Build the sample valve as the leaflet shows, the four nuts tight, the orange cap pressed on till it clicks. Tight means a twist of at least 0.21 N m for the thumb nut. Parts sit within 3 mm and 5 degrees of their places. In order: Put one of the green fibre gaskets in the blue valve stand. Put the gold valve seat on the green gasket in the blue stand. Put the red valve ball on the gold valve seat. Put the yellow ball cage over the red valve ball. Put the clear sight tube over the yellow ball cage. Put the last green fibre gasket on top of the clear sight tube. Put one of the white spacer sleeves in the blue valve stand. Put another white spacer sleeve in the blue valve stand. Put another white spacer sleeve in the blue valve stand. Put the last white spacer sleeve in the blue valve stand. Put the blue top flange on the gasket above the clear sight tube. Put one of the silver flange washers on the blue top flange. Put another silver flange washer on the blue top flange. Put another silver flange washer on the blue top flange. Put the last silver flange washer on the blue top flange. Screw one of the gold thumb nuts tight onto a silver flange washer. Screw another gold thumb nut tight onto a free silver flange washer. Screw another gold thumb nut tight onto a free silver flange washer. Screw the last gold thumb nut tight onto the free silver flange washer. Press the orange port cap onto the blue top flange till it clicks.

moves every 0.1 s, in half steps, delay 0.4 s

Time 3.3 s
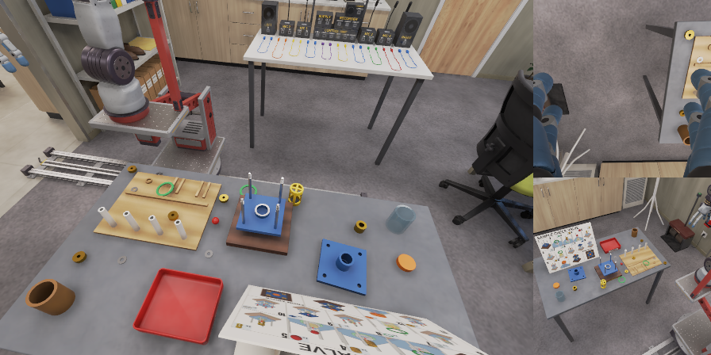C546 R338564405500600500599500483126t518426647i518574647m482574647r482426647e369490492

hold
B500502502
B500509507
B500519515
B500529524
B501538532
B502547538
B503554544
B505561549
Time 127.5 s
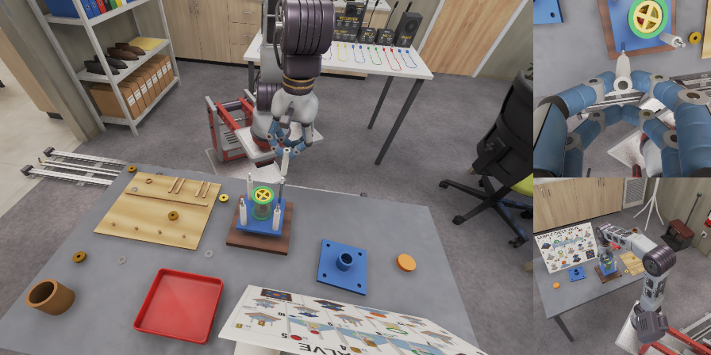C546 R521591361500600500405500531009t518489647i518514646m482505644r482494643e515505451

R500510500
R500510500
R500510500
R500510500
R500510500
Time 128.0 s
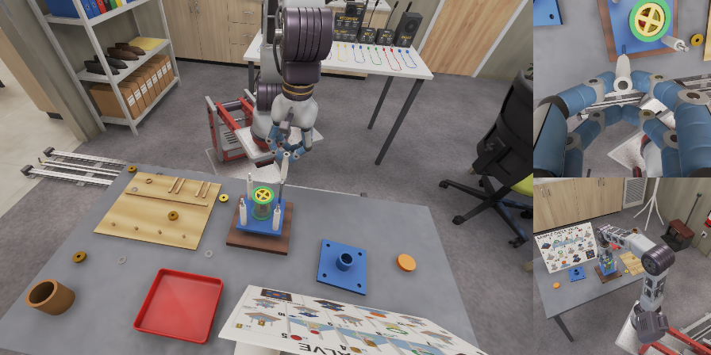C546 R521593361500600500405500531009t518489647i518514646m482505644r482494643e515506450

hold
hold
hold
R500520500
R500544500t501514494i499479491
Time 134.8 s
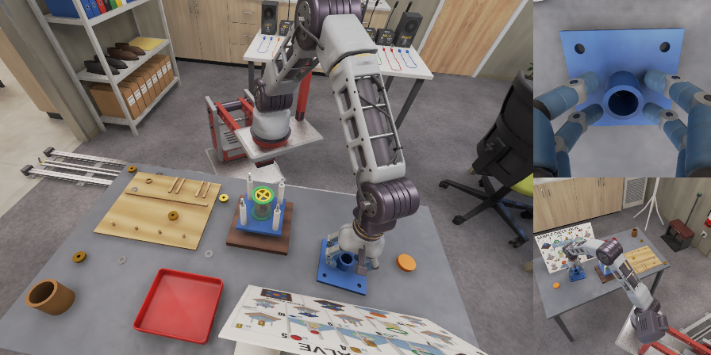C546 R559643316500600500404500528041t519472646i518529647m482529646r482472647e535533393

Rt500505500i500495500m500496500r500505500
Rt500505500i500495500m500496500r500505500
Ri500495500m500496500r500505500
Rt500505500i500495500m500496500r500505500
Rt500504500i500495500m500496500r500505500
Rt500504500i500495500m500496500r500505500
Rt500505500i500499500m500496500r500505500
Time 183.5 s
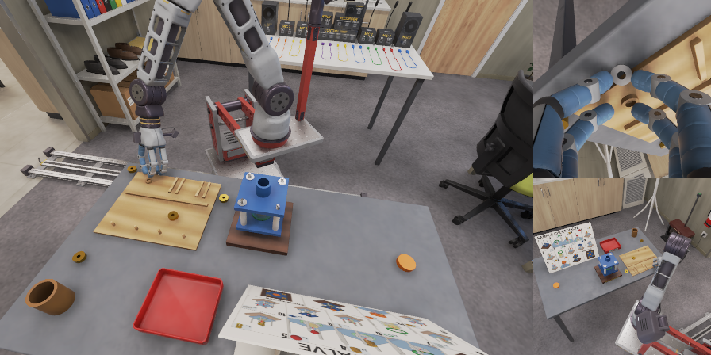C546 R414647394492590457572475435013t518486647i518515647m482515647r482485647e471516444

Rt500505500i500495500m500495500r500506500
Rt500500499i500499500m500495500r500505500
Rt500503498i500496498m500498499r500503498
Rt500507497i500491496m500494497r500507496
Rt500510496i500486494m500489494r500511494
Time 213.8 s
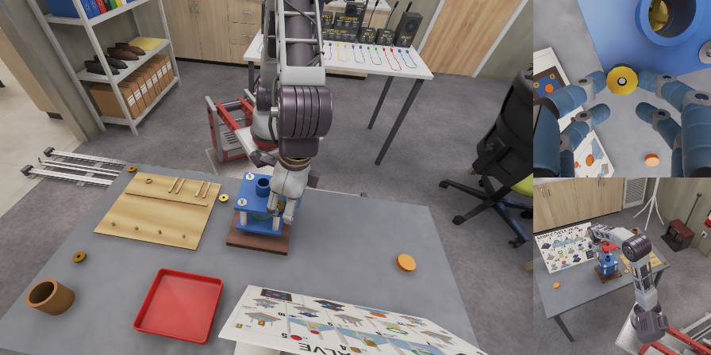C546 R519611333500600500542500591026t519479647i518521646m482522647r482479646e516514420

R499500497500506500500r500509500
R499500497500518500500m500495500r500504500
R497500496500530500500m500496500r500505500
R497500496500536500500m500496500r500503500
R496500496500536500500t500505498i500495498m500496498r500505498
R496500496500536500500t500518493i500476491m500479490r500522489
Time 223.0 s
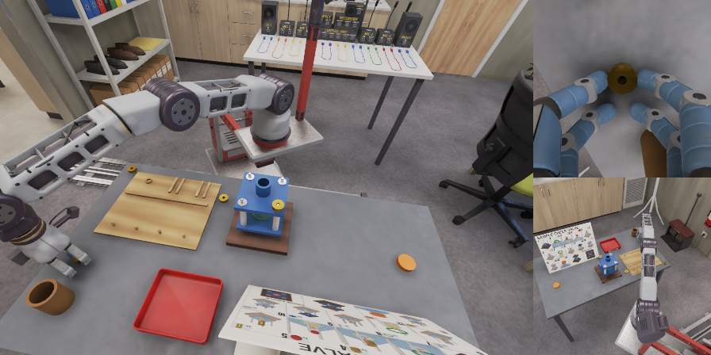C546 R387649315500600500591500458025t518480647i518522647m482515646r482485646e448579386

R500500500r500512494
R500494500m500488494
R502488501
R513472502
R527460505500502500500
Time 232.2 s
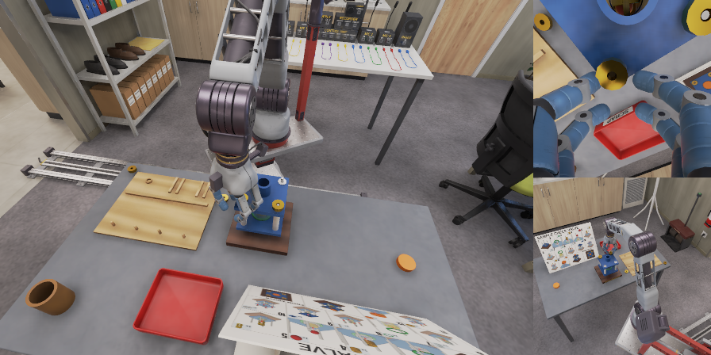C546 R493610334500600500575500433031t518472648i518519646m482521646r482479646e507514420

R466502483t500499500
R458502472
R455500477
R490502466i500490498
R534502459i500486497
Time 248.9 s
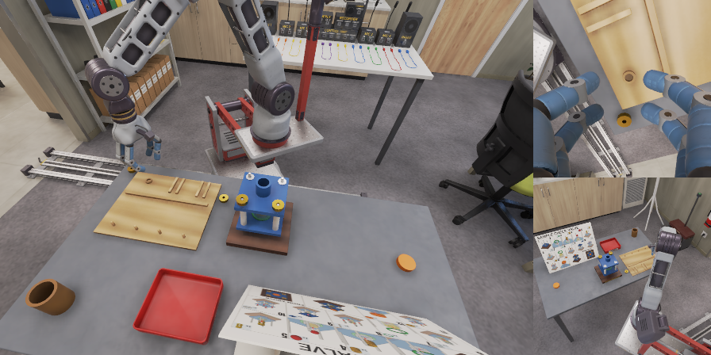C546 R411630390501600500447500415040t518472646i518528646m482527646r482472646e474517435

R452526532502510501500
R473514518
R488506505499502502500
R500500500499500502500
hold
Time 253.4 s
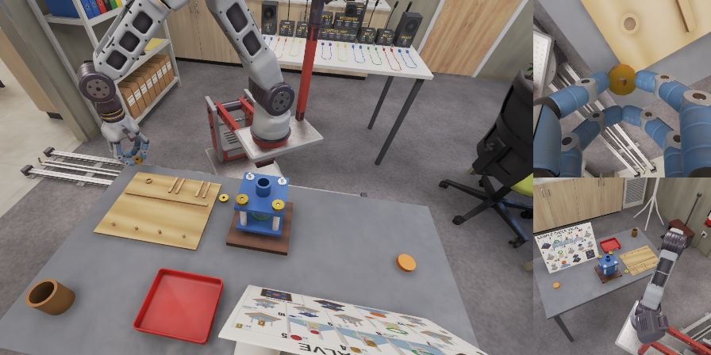C546 R410630395500600500435500424021t518482646i518519646m482506642r482494642e475515437

R630452447499502497500
R630454447
R630456447
R630460447
R628464446499502497500
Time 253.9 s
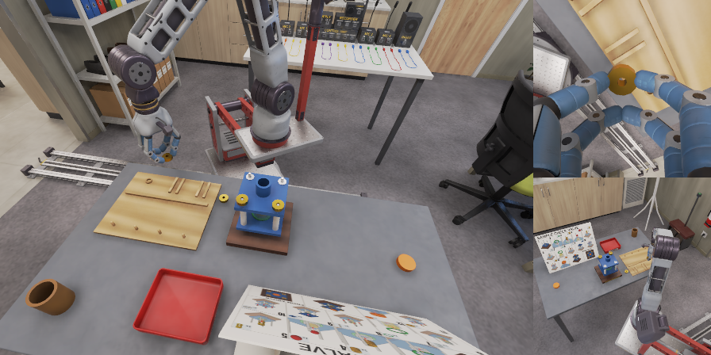C546 R439617385499600500435499424021t518482646i518519646m482506642r482494642e497508444

R625466447
R614472452
R597480459500502500500
R573490470
R554498478
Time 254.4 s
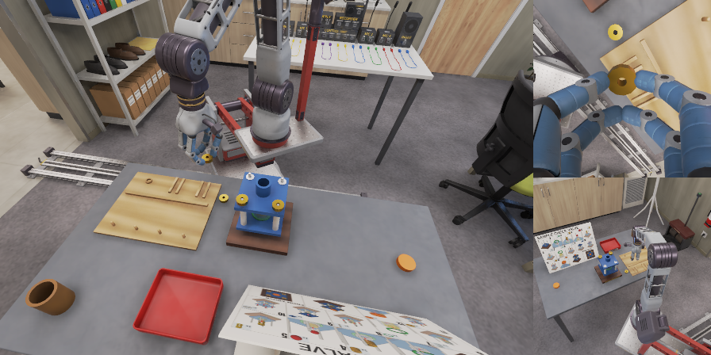C546 R472607373499600500434500425021t518482646i518519646m482506642r482494642e509506450

R529502488499500497500
hold
hold
hold
R501500498
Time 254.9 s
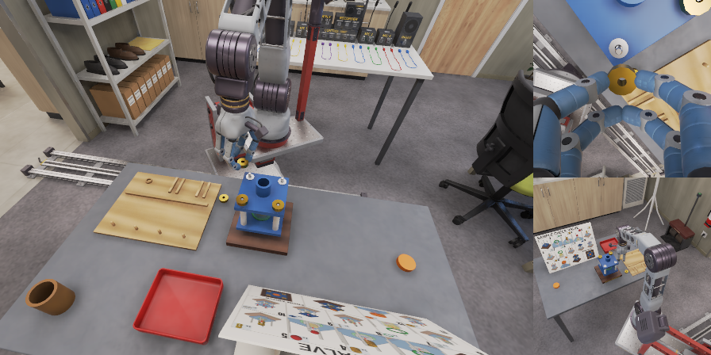C546 R492604365499600500433500426021t518482646i518519646m482506642r482494642e511506449

R505502494
R507504490
R507504490
R506504492
R507504495
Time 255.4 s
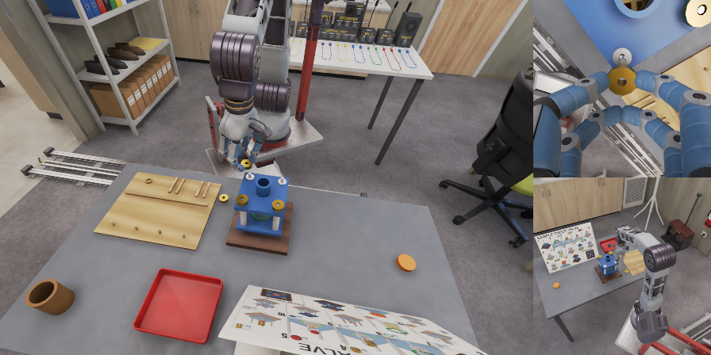C546 R492604365500600500433500426021t518482646i518519646m482506642r482494642e511506449

R504506496
R503510499
R500512500
R500512500
R500512500
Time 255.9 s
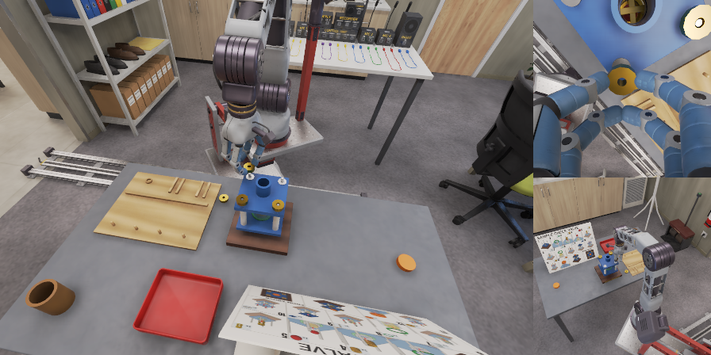C546 R494605363500600500433500426021t518482646i518519646m482506642r482494642e511506447

R500512500
R500510500
R500512500
R500510500
hold
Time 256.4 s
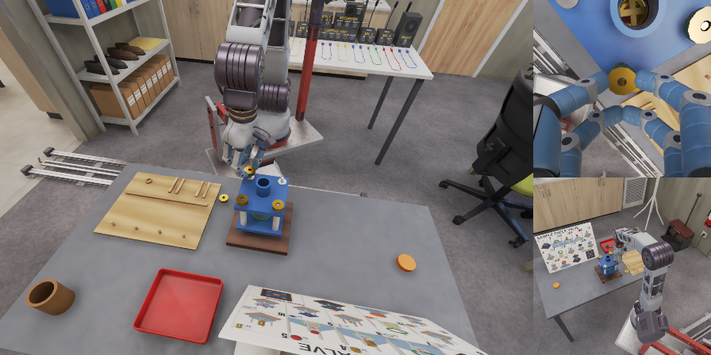C546 R494608363500600500433500426021t518482646i518519646m482506642r482494642e511506446

R500500500
hold
hold
hold
hold
hold
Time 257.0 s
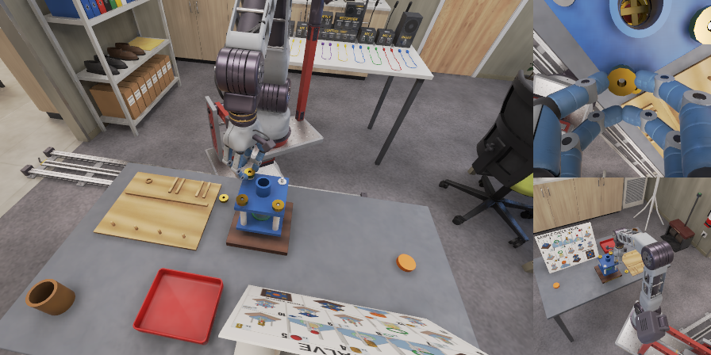C546 R494610363500600500433500426024t518480647i518520646m482507642r482493642e511506445

Rt500511496i500485495m500494497r500506497
Rt500503499i500496499m500499499r500501499
Rt500499500i500501500m500501500r500499500
hold
Rt500499500m500501500r500499500
Rt500499500i500501500m500501500r500499500
Rt500498500m500501500r500499500
Ri500501500m500501500r500499500
R499500497
R495502493t500501500m500501500r500499500
R490502484m500508502r500492502
R497502465i500499500m500509503r500492503
R510502462t500505499
R533502497
R540500536t500509498i500499500m500501500
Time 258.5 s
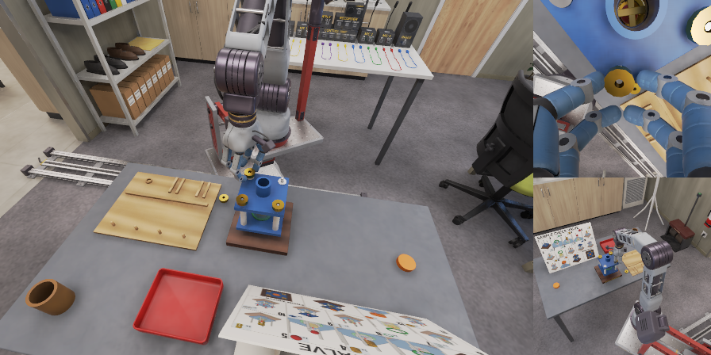C546 R493610361500600500433500426032t518474648i518522646m482512643r482488643e510507444

R514500543t500504499r500498500
R480500535t501500500m500501500r500498500
R472500542t500498500
R477500542i500493499
R464502504i500487497
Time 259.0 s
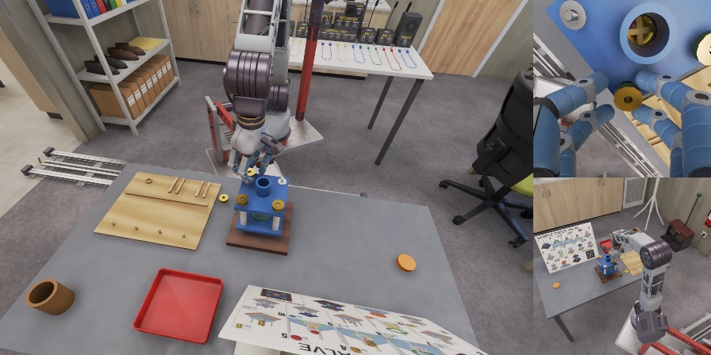C546 R499610363500600500433500426025t518481646i518523647m482518645r482483645e512506446

R459502466i500485497
R488502458i500492498
R519500467i500500501m500502501r500498501
R528500458i500503501
R523502458t501506499
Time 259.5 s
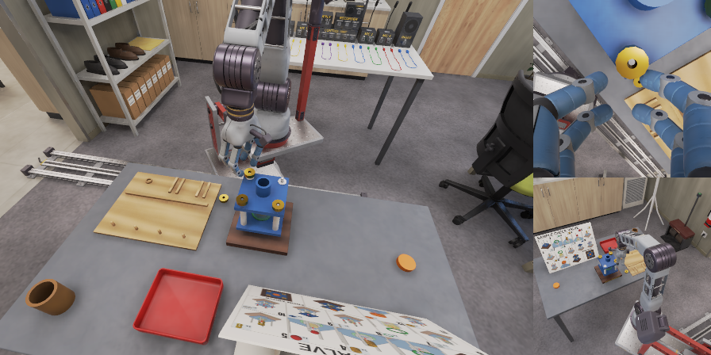C546 R490610365500600500433500426024t518479646i518520646m482518645r482482645e510506446

R536500496t501510498
R540500536t501507499m500502501r500498501
R514498543
R481500533t500499500
R472500542
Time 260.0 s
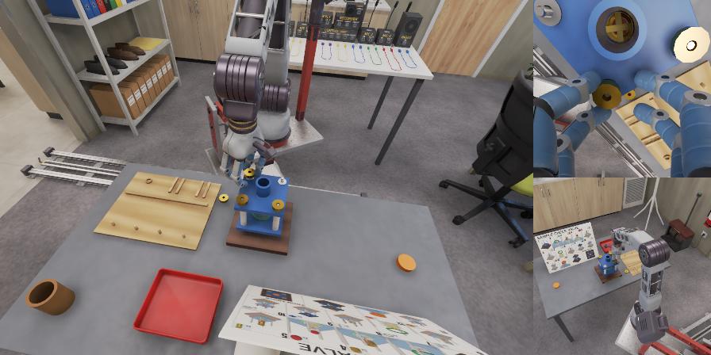C546 R496611358500600501433500425027t518478647i518520647m482519646r482481646e511507441

R476500544i500493498
R463502506i500488498
R459502466i500486497
R489502456
R522500466i500499500
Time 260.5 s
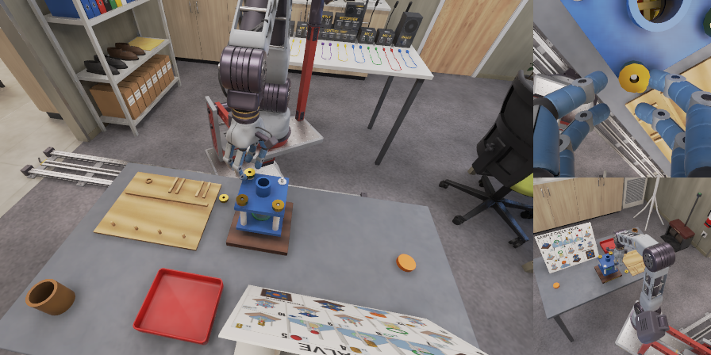C546 R494610368500600499433499426036t519479646i518531648m482521647r482479647e512506450

R528500458i500503501
R523502458t501507499
R534500495t501510499
R540500536t500510498
R514498543t500504499
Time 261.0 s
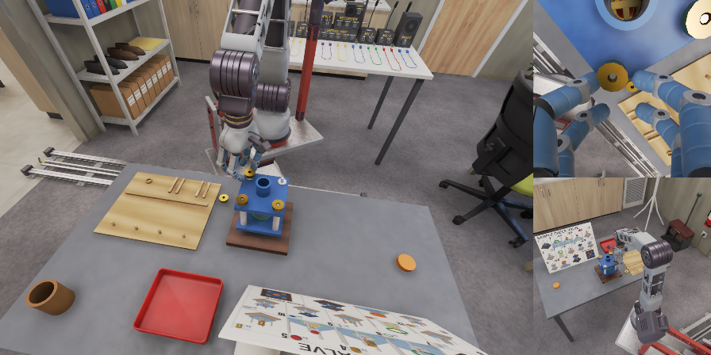C546 R494610359500600501433500425032t518471648i518520646m482521647r482479647e510507442

R480500535t500499500
R472500542
R476500544t500497501i500493499
R464502504i500488497
R459502466t500499500i500486497
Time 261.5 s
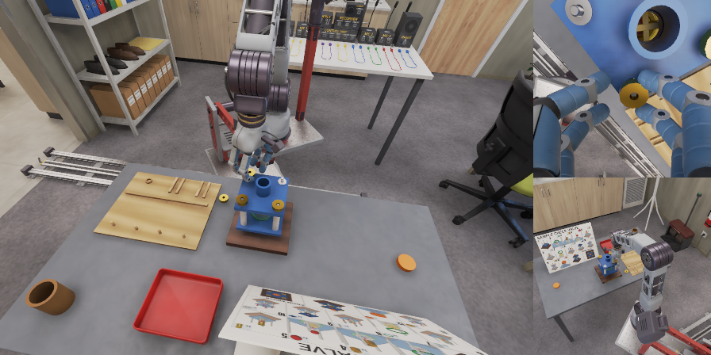C546 R497610364500600500433499426029t519482646i518527648m482521647r482479647e512506446

R488502458
R522500466i500499500
R529500456i500502501
R523500458t501506499i500503501
R533500497t500509498
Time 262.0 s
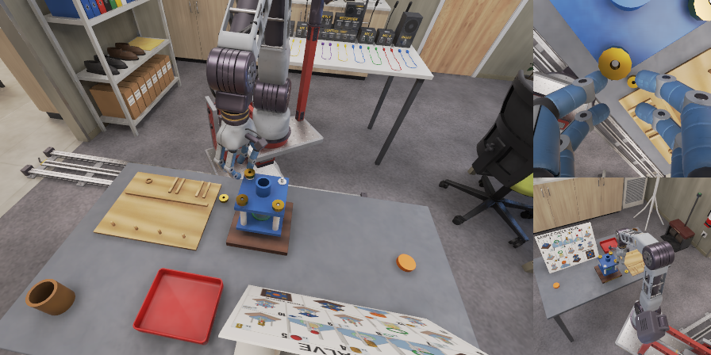C546 R490611363500600501433501426026t518477647i518518646m482521647r482479647e510506444

R540500536t500510498
R514498543t500504499
R481500533t500499500
R472500542
R476500544i500493498
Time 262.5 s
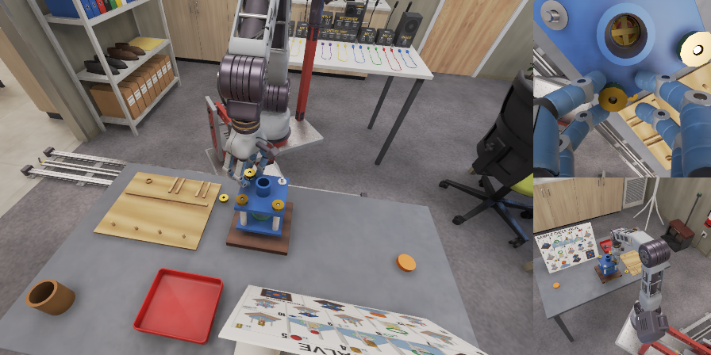C546 R498611361500600500433500426024t518480646i518520647m482521647r482479647e511507443

R463500506i500488497
R459502466i500486497
R489502456
R522500466i500499500
R528500458i500502501
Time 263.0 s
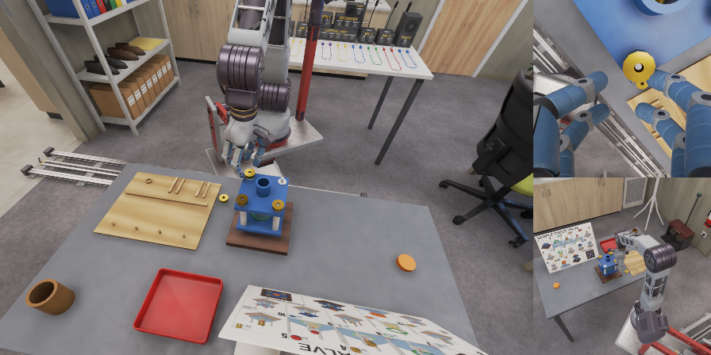C546 R492610368500600500433500426029t518479646i518525647m482521647r482479647e511506449

R523502458t501506499i500503501
R534500495t501509499
R540500536t500510498
R514498543t500504499
R481500533t500499500
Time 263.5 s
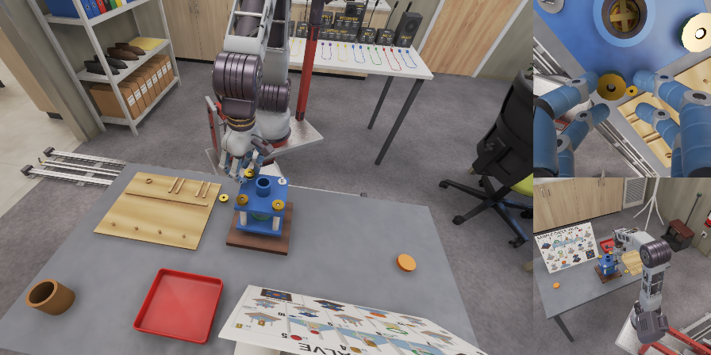C546 R494611358500600501433500426031t518473648i518520647m482521647r482479647e510507440

R472500542
R476500544i500493498
R463502506i500488497
R459502466i500486497
R486502457
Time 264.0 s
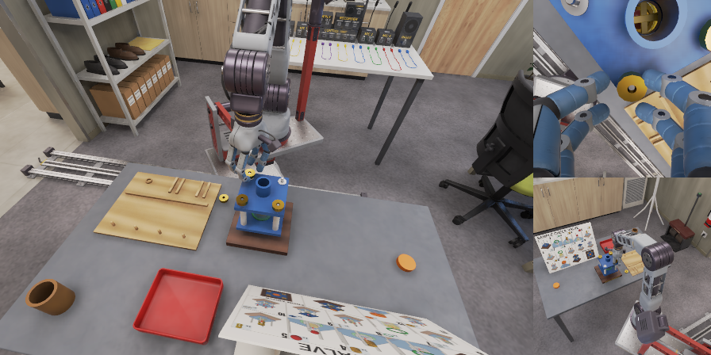C546 R495611366500600499433499426034t519480647i518531649m482521647r482479647e512506448

R520500465i500499500
R529500456i500502501
R523502454t501506498i500503501
R524500483t501510498
R529500514t500510497
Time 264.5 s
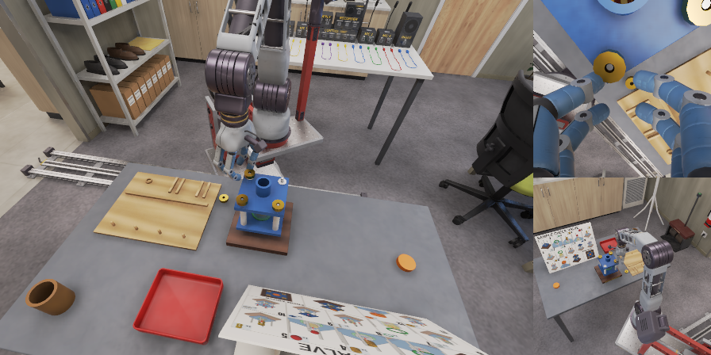C546 R493611361500600501433501425030t518472648i518518646m482521647r482479647e510507443

R522498518
Rt500499500
hold
hold
R510500512
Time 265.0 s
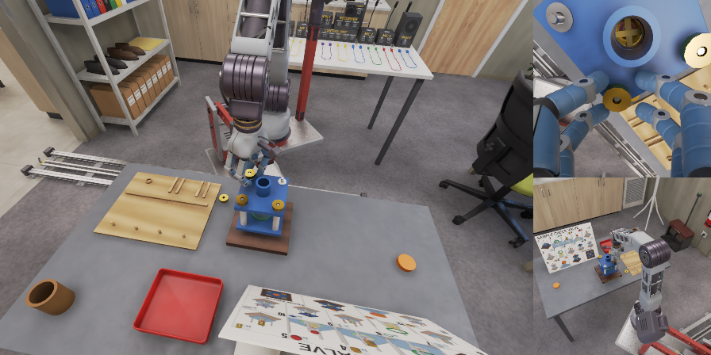C546 R498611360500600500433500426023t519482645i518521647m482521647r482478647e511507442

R514500521
R496498525
R474500525
R469500538
R477502546
R468502515i500489498
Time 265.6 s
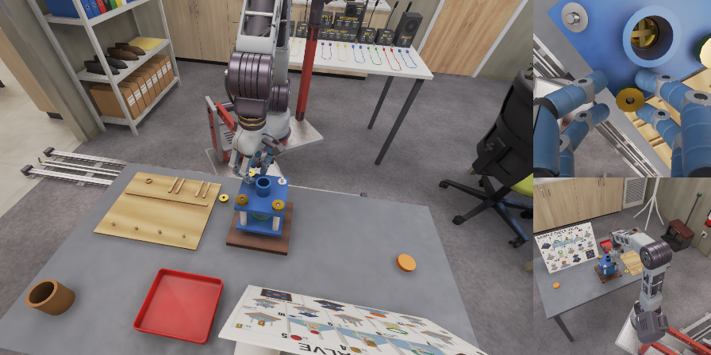C546 R500611362500600500433500426025t519480646i518521647m482522647r482478647e512506445

R458502472i500486497
R480502456
R515500465i500499500
R529500461t500501500
R524502452t501505499i500503501
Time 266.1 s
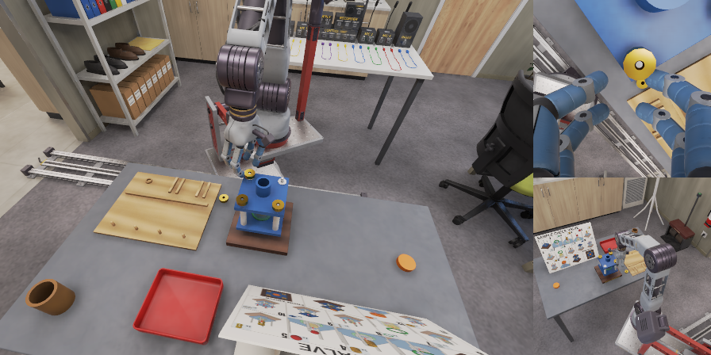C546 R490611366500600500433500426025t519480646i518521647m482522647r482478647e510506447

R532500485t500509498i500502500
R543500531t500510498
R520498544
R485500535t500499500
R471500539
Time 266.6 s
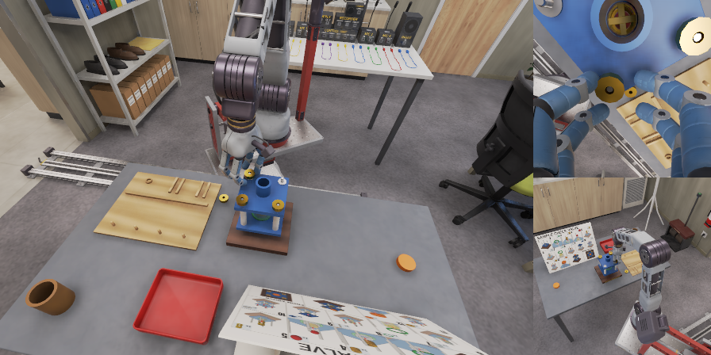C546 R495611358500600501433501425028t519477647i518520647m482522647r482479647e510507440

R478500547i500494499
R468502515i500489498
R456502471i500486498
R480502456i500490498
R515500465i500498500
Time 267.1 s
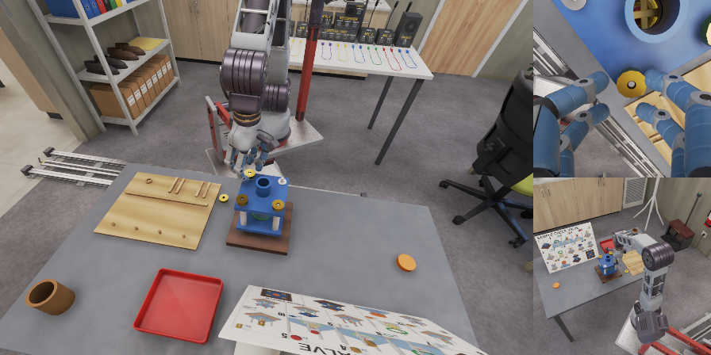C546 R495611367500600499433500426036t518479646i518531648m482522647r482479647e512506450

R529500461i500502500
R524502452
R532500485t501509499
R543498531t501511498
R520496544t500506499
